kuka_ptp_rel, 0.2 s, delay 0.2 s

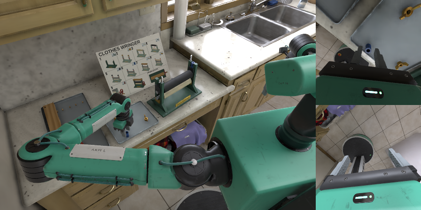R joints 105 63 -78 137 -67 102 -103, 364 -251 279, 0 0 -100, 0 -100 0, 110. L joints 106 78 -123 118 84 -73 98, 452 424 45, -1 0 -100, 85 -53 0, 34. Torso joints 589. Base. Camera -145 378 856, 67 -13 -73, -20 -98 0

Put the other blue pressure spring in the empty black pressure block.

L: PTP_REL {A1 -0.36, A2 -0.10, A3 -0.10, A4 -0.10, A5 -0.24, A6 0.38, A7 0.07}
